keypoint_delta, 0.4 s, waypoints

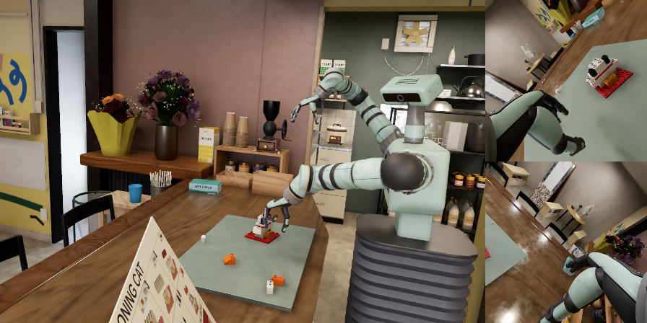R 265 105 1493, 0 100 0, -95 0 30, 81, tips 13 -10 103, 18 89 104, 3 90 105. L 127 413 1072, 0 100 1, 89 1 -45, 30, tips 13 -10 104, 13 -69 105, 5 -36 62. Base. Camera 526, 1 19 98, 100 -6 0

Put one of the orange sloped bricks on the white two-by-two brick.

R500500501 L502527348508500502495501496t500500500i500500500m500500500 B500500500
